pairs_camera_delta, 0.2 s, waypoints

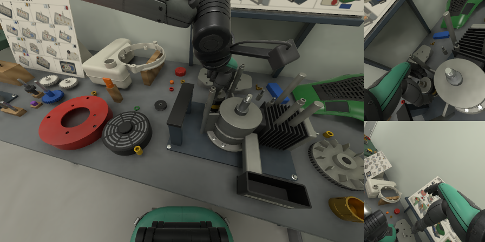R 115 -257 64, -21 14 97, -37 -93 6, 96, tips 15 -12 123, 21 106 124, 4 106 125, -13 107 122, -28 104 102. L 108 -80 364, -1 60 80, -58 65 -49, 51, tips 16 -13 125, 23 -79 125, 6 -79 126, -10 -42 57, -22 -41 52. Base. Head 0 35. Camera 361, 0 -58 -81

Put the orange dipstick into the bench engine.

R: position x=+0 y=+0 z=+0 thumb thumb_x=+0 thumb_y=+0 thumb_z=+0 index index_x=+0 index_y=+0 index_z=+0 middle middle_x=+0 middle_y=+0 middle_z=+0 ring ring_x=+0 ring_y=+0 ring_z=+0 little little_x=+0 little_y=+0 little_z=+0 | L: position x=+0 y=-17 z=-24 rotation rx=+0.0 ry=-0.1 rz=+0.0 grip=+9 thumb thumb_x=+0 thumb_y=+4 thumb_z=-1 index index_x=+0 index_y=-5 index_z=+0 middle middle_x=+0 middle_y=-5 middle_z=+0 ring ring_x=+0 ring_y=+1 ring_z=+5 little little_x=+1 little_y=+1 little_z=+4 | base forward=+0 left=+0 turn_left=+0.0 | head pan=+0.1 tilt=+0.0
